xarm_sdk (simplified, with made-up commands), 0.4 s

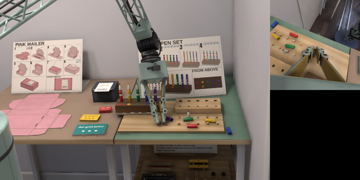R 610 -489 822, -53 -15 -84, -27 96 0, 12. Base. Camera -761 -641 1519, 91 16 -38, 14 -99 -9
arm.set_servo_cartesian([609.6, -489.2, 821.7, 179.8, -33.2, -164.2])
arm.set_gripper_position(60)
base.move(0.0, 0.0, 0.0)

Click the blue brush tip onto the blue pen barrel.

arm.set_servo_cartesian([609.6, -489.2, 832.7, 180.0, -32.5, -164.4])
arm.set_gripper_position(0)
base.move(-0.1, 0.0, 0.0)
